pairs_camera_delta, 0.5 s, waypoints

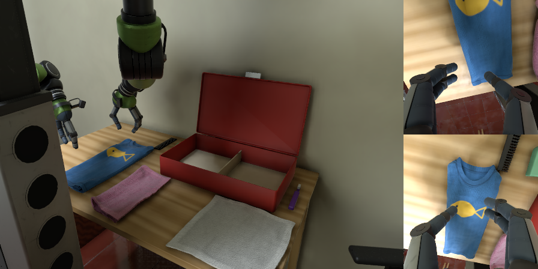R -295 -30 1113, -3 88 47, 97 14 -18, 49, tips 0 -34 146, 12 33 147, -12 33 147. L -452 23 979, 9 89 44, 67 27 -69, 49, tips 0 34 146, 12 -32 147, -12 -32 147. Base. Camera 527, 2 -92 -39

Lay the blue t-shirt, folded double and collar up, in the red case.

R: position x=+22 y=+42 z=-55 rotation rx=+11.0 ry=-31.2 rz=-14.2 grip=-1 thumb thumb_x=+0 thumb_y=+0 thumb_z=+0 index index_x=+0 index_y=-1 index_z=+0 middle middle_x=+0 middle_y=-1 middle_z=+0 | L: position x=+16 y=-6 z=+57 rotation rx=+7.5 ry=+36.5 rz=+5.5 grip=-1 thumb thumb_x=+0 thumb_y=-1 thumb_z=+0 index index_x=+0 index_y=+0 index_z=+0 middle middle_x=+0 middle_y=+0 middle_z=+0 | base forward=+0 left=+0 turn_left=+0.0
